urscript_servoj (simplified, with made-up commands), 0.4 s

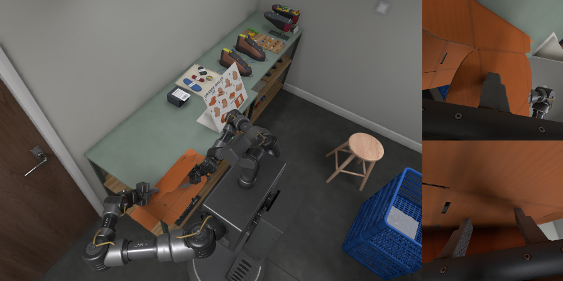R joints 59 36 -112 125 5 -55 71, 423 -55 18, 53 52 -67, -71 71 -1, 68. L joints 78 45 -99 105 -34 22 -9, 467 111 112, -14 -79 -60, 38 -60 70, 0. Torso joints 744. Base. Camera -88 520 1443, 31 -52 -80, -81 -58 6
right: servoj([1.0366, 0.6219, -1.9609, 2.1776, 0.0842, -0.9571, 1.2454])
right: rq_move(98)
left: servoj([1.3545, 0.7841, -1.7347, 1.8252, -0.5966, 0.3860, -0.1597])
left: rq_move(255)
set_torso([0.744])
set_base([0.000, 0.000, 0.0000])

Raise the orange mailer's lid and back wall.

right: servoj([1.0432, 0.6127, -1.9685, 2.1550, 0.0447, -0.9442, 1.2871])
left: servoj([1.3054, 0.7391, -1.7065, 1.5680, -0.4895, 0.6870, -0.1908])
left: rq_move(254)
set_torso([0.743])
set_base([0.000, 0.000, -0.0001])
